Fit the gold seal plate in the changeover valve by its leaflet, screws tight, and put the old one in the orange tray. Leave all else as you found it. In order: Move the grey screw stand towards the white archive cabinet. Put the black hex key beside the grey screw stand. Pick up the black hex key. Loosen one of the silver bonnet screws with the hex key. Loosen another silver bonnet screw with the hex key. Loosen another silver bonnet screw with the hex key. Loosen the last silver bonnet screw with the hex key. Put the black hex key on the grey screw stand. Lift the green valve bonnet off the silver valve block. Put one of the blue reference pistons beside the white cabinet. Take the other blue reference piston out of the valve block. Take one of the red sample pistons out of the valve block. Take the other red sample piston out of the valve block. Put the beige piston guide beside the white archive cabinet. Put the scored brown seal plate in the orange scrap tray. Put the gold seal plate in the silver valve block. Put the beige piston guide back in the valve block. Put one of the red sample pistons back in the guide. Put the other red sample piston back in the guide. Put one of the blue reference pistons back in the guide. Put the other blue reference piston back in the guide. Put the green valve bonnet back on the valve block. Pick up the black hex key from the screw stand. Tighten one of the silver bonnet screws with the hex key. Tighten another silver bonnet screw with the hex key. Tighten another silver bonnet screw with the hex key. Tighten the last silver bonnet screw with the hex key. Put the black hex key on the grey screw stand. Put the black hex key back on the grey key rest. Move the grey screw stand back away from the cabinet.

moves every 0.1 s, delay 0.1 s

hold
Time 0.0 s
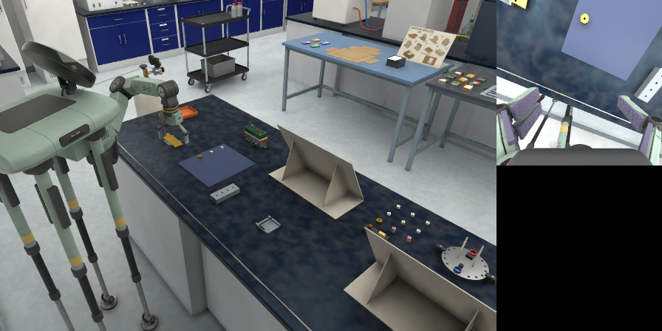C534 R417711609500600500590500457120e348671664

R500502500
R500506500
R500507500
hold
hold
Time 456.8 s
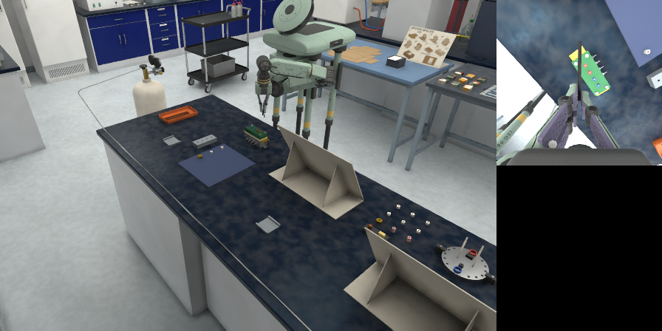C534 R521711693501600500400501492004e605673713

Re497525483
Re496522485
hold
hold
hold
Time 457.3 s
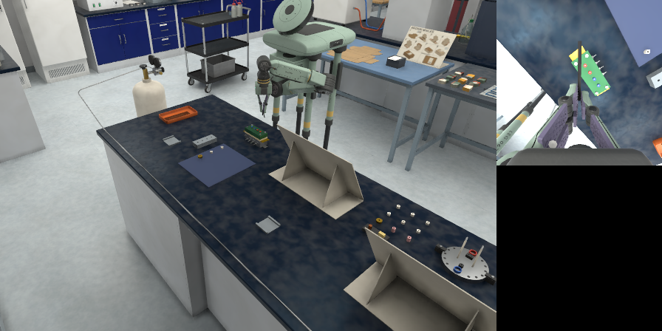C534 R521711693501600500400501493004e604681707

hold
B499498496
B497493489
B495488480
B492483472
B489478464
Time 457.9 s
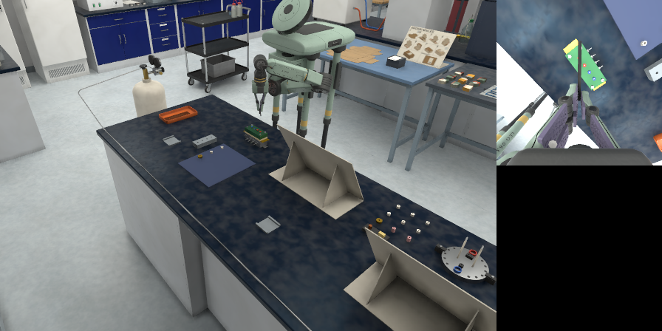C534 R515711700501600501400501497004e600681710

B487473457
B486469449
B484467444
B482464440
B480461434
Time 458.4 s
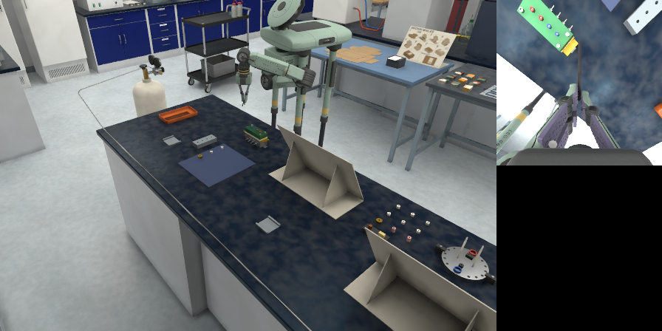C534 R493711732501600500401501514004e580681725

B480460432
B479459430
B479458429
R501499501500500501500 B479458430
B479458430
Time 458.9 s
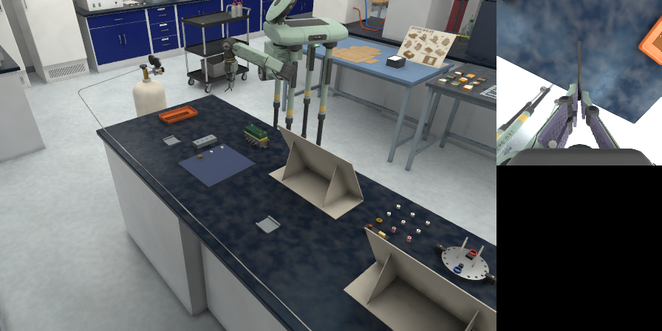C534 R472711784501600500408501539004e555681755

B479460433
B480462436
B482464440
B484466443
B486470450
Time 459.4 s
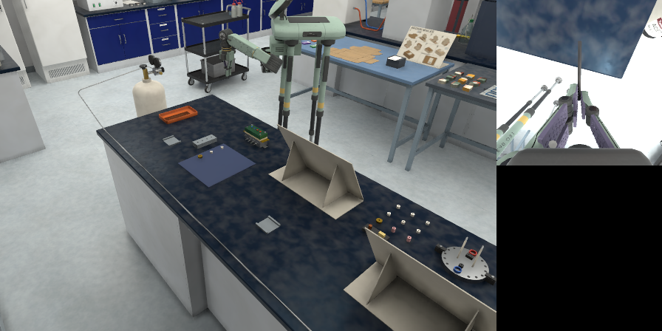C534 R466711836500600500420500560004e539681789

B488475457
B490479464
B492483473
B495488481
B497493489
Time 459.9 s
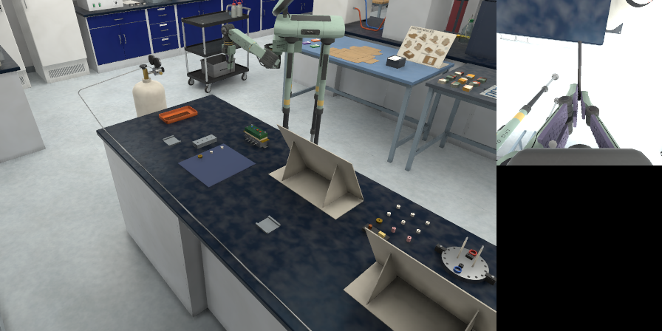C534 R468711865500600500429500570004e533681811

hold
hold
hold
hold
hold
B502500498
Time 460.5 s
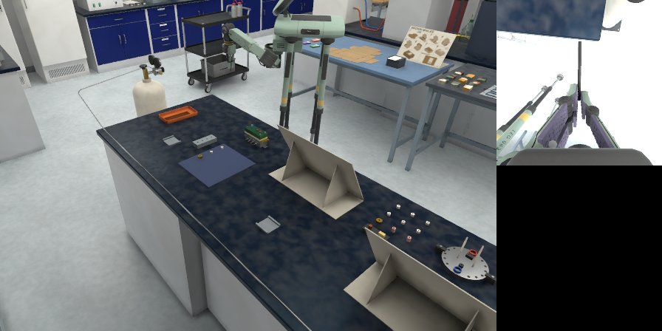C534 R468711868500600500430500571004e533681813

B507500493
B515499485
B524499476
B533498466
B541498459
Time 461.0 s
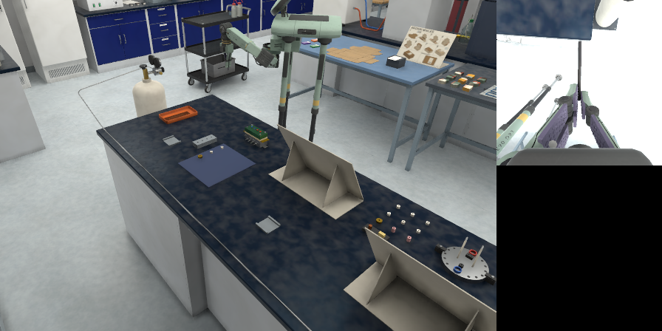C534 R462711874500600500433500574004e524681817

B548497451
B554496445
B560495439
B564495435
B568494431
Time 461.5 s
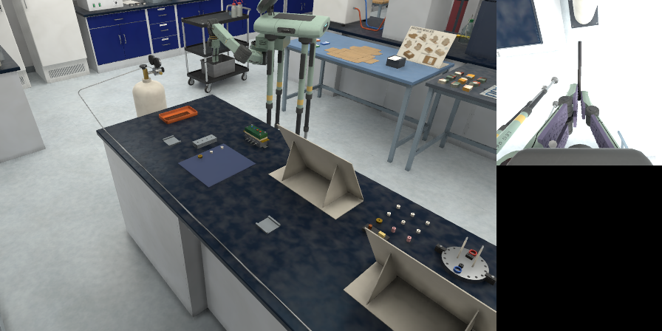C534 R436711907500600500448500585004e487681840

B570493429
B570493429
B571494427
B571494428
B569494430
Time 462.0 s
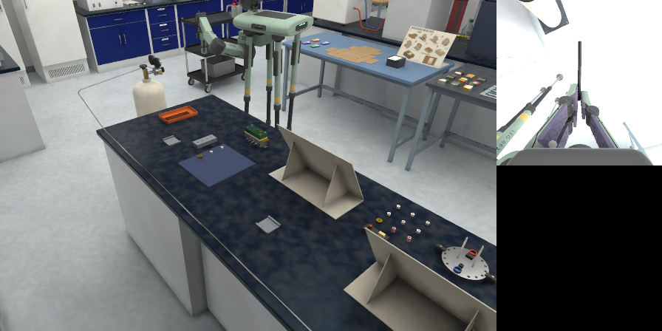C534 R411711962500600500472500596004e443681883

B567494432
B563494436
B556495443
B551496448
B545497454
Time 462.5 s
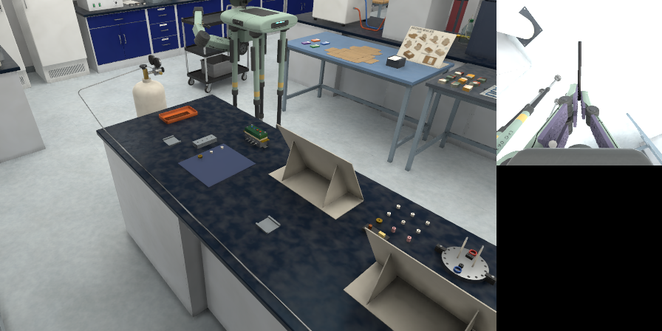C534 R402711999500600500495500600004e414681932

B538498461
B529499470
B520500480
B511500488
hold
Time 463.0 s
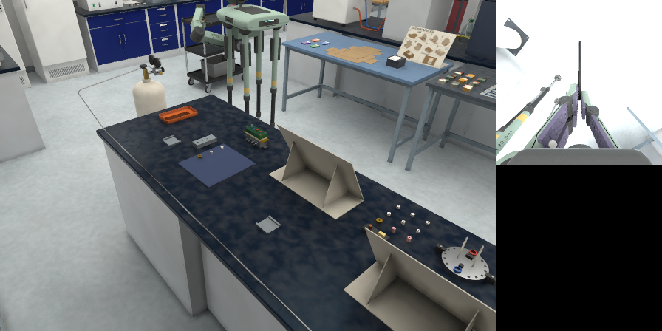C534 R402711999500600500508500600004e403681961

hold
hold
hold
hold
hold
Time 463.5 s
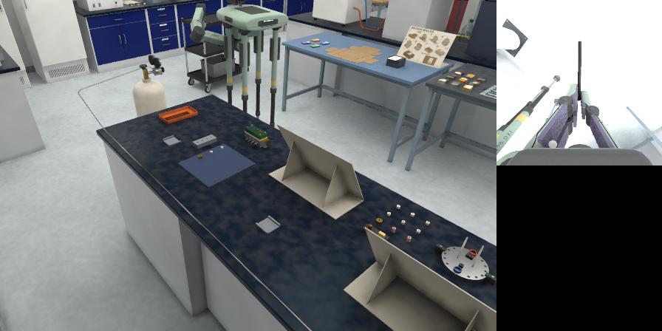C534 R402711999500600500509500600004e403681962

hold
B501500501
B504501502
B508502504
B511503507
B515504509
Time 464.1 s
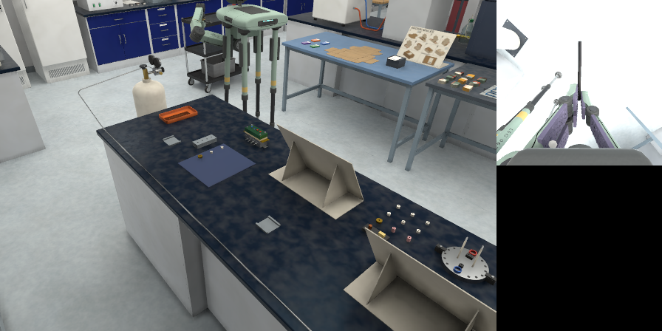C534 R400711999500600500508500600004e401681963

B518505511
B521506513
B524506515
B528507516
B531508518
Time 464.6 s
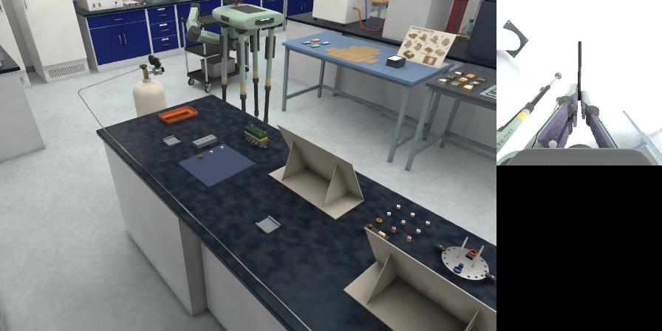C534 R389711999500600500504500600004e394681965

B535510520
B538511523
B540511524
B543512526
B546513528
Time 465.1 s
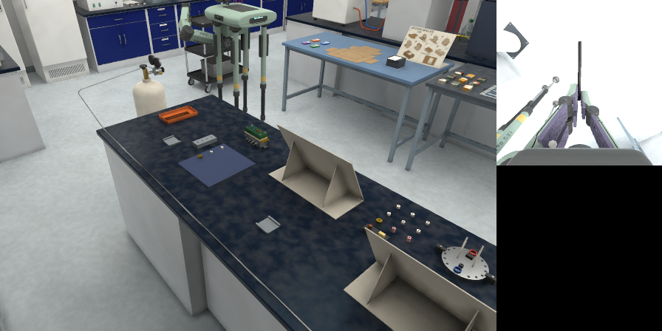C534 R368711999500600500497500600004e379681970

B549514529
B551514530
B554515532
B557516534
B559517535
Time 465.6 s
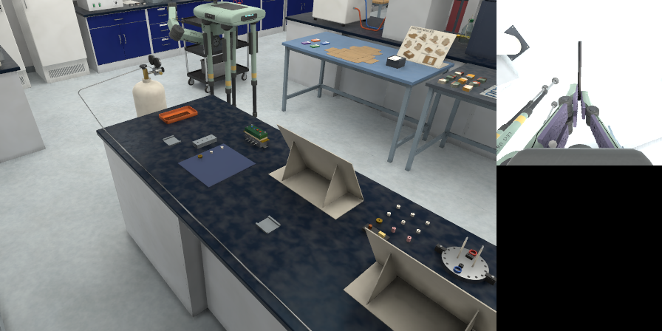C534 R339711999500600500486500599004e358681974

B560517536
B561518537
B563519538
B566519539
B569520541
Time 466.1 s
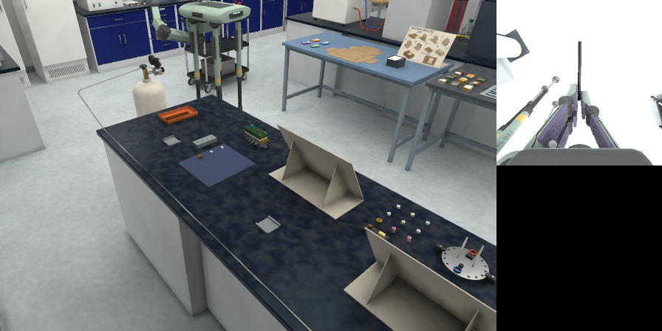C534 R301711999500600500473500596004e332681976

B568520541
B569521542
B571521543
B574522544
B574521544
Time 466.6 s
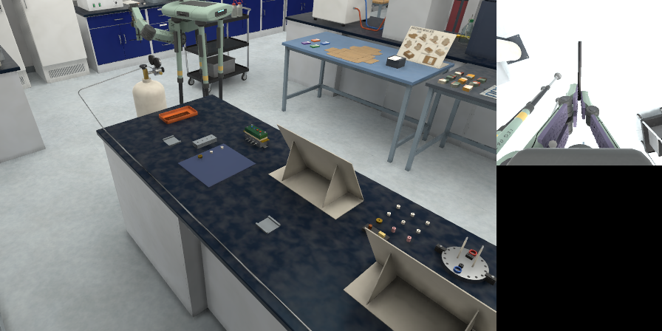C534 R259710999500600500458500591004e302681974

B574522544
B575522545
B575522545
B575522545
B575523545
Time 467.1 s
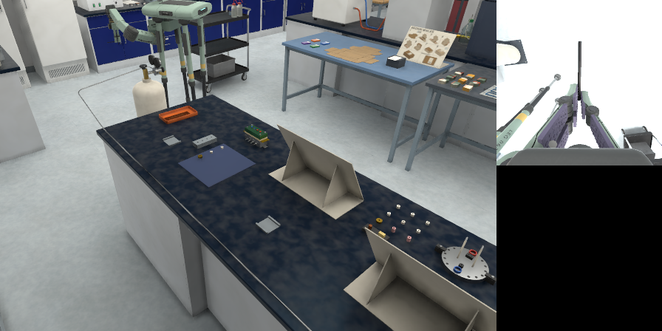C534 R216711999500600500443500583004e270681967

B574522545
B575522546
B574522544
B575522544
B574522544
